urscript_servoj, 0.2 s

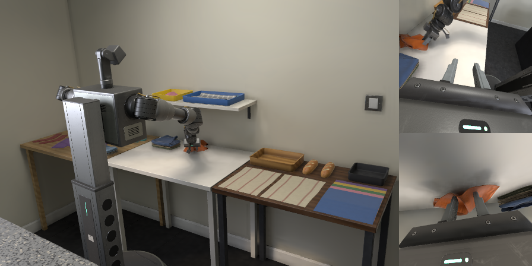R joints 72 2 -115 52 -15 -13 -77, 719 26 821, 57 41 -71, -59 81 0, 36. L joints 88 80 -116 129 -15 17 55, 393 241 1026, 20 -86 -47, -98 -19 -7, 36. Torso joints 791. Base. Camera -1066 -1552 1645, 73 62 -29, 63 -77 -6
servoj([1.2516, 0.0343, -2.0096, 0.9063, -0.2671, -0.2205, -1.3394]) # right
rq_move(172) # right
servoj([1.5411, 1.3881, -2.0208, 2.2530, -0.2682, 0.2953, 0.9607]) # left
rq_move(171) # left
set_torso([0.791])
set_base([0.000, 0.000, 0.0000])

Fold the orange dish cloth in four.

servoj([1.2514, 0.0338, -2.0097, 0.9052, -0.2672, -0.2201, -1.3395]) # right
rq_move(180) # right
set_base([0.000, 0.000, -0.0001])
